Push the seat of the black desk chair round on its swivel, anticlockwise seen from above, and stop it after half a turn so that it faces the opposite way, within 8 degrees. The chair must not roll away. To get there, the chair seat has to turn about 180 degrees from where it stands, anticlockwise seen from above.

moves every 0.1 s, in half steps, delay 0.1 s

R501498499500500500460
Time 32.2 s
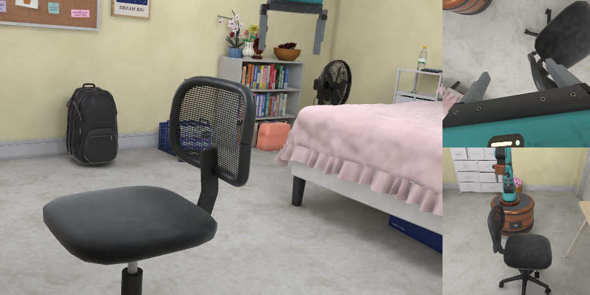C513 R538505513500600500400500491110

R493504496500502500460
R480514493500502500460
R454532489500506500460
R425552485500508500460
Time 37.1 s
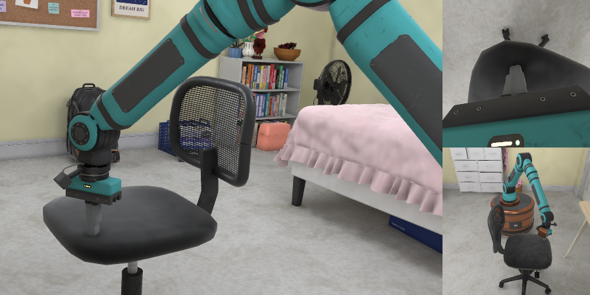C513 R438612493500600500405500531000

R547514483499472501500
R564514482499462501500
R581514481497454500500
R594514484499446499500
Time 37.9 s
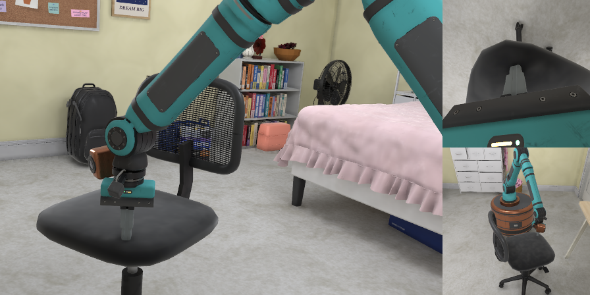C513 R459612491499600502401499483000

R614514534497432497500
R610514544497432497500
R604514555496432496500
R597514565496432496500
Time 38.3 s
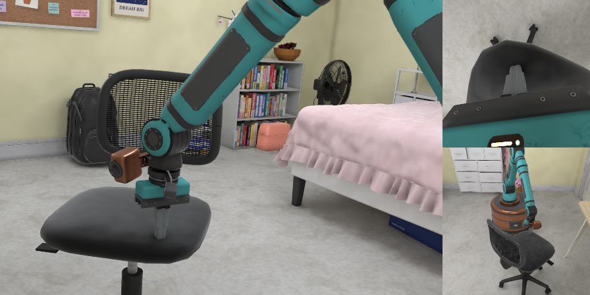C513 R477612497499600502416500446000

R591514573496432496500
R583514581496432496500
R573514589497432497500
R562514595498432496500
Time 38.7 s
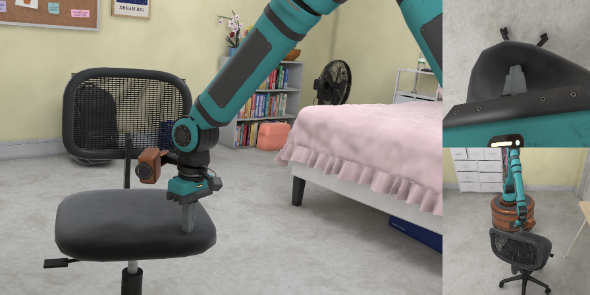C513 R491612509498600501444500417000

R553514600498432496500
R542514607497430495500
R532514609498432496500
R518514612500432494500
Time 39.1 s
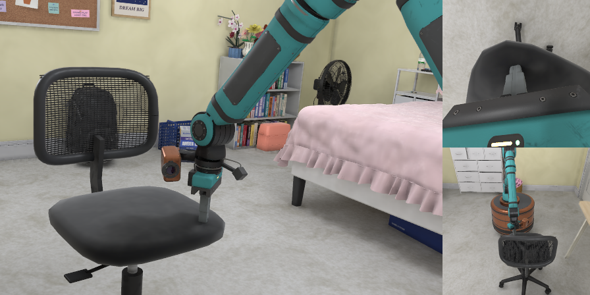C513 R499612526498600501482500402000

R508514611500432494500
R494514612500432494500
R484514611500432497500
R471514608500432497500
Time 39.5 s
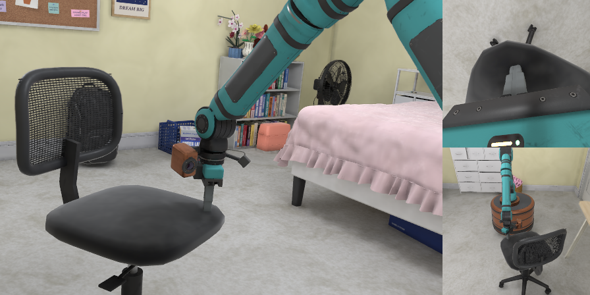C513 R499612545499600500523500403000

R461514604501432496500
R449512599503432497500
R439514593503432497500
R431514583503434497500
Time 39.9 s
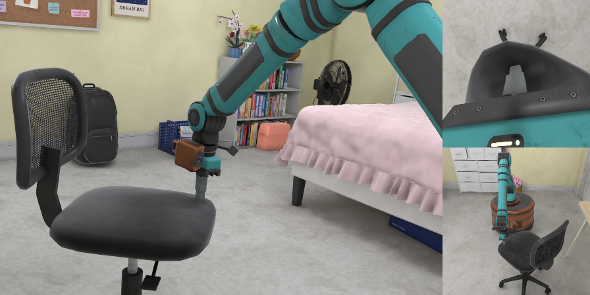C513 R493612562499600499559500419000

R428512572503438497500
R428512560501442499500
R431514548501448499500
R437512535503456500500
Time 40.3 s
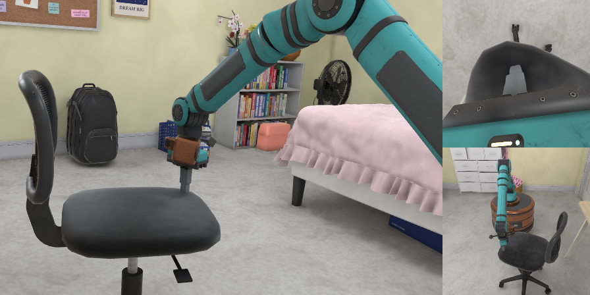C513 R482612574499600499582500443000

R446512524503464500500
R461512516503474500500
R474512509501482499500
R486512504
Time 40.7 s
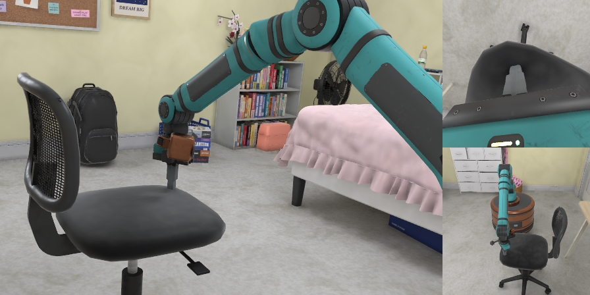C513 R471612580499600499595501468000

R494512500501496499500
hold
hold
R500514497
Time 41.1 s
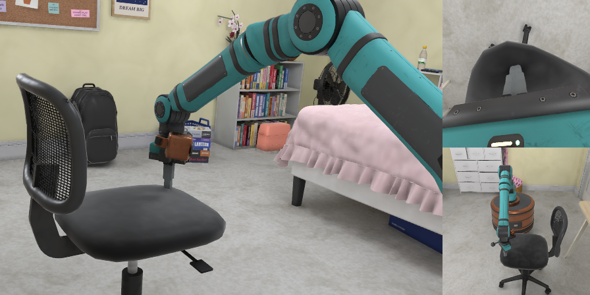C513 R469612581500600500596500472000

hold
R500504497
R500490497
R501462496
R502426494
R507390493
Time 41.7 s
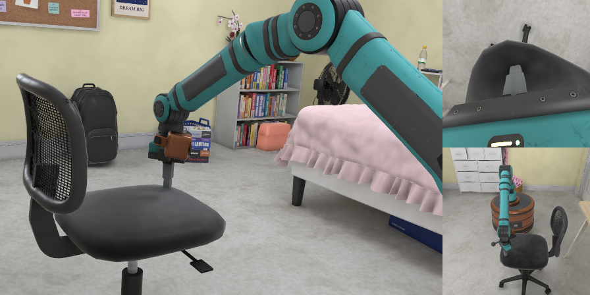C513 R469610580500600500596500472000

R511378488
R519378479500500500540
R528382469500500500540
R539390459500500500540
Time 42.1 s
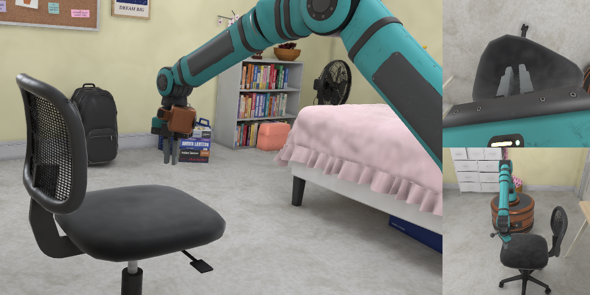C513 R471590578500600500596500472024

R548400449500500500540
R548420449500500500540
R540440455500500500535
R528464469
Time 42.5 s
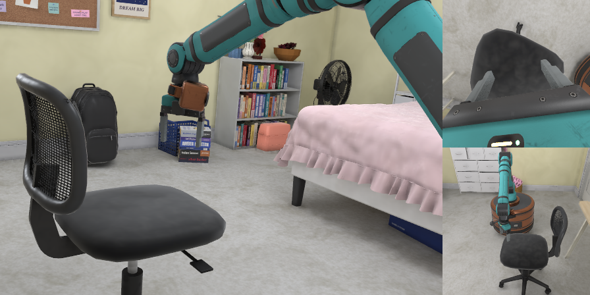C513 R478574570500600500596500472104

R515482484
hold
hold
hold
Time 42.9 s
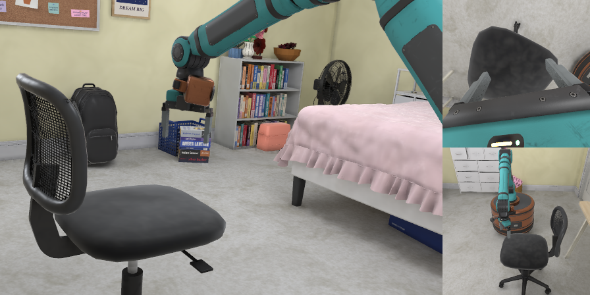C513 R481571568500600500596500472109

hold
hold
hold
hold
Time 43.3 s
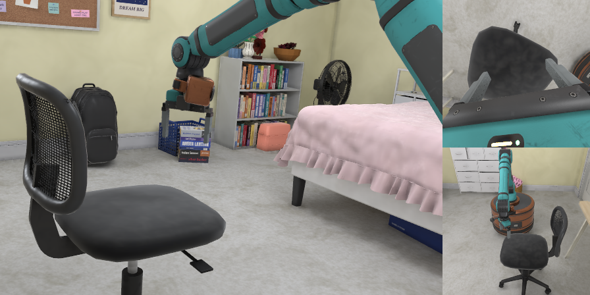C513 R481572568500600500596500472109

hold
hold
hold
hold
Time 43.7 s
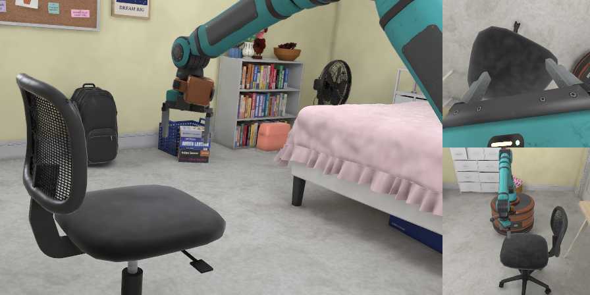C513 R481572568500600500596500472109

done
